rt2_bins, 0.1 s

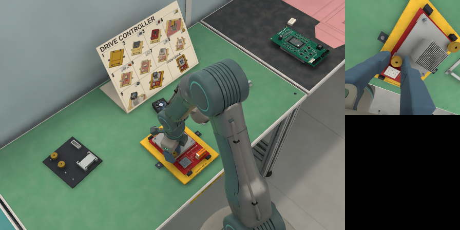R 453 -81 51, 5 -10 -99, 38 -92 11, 30. Base. Camera -120 407 1273, 46 -38 -80, -63 -78 1

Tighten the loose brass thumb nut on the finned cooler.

0 129 129 128 129 129 169 169 128 128 128
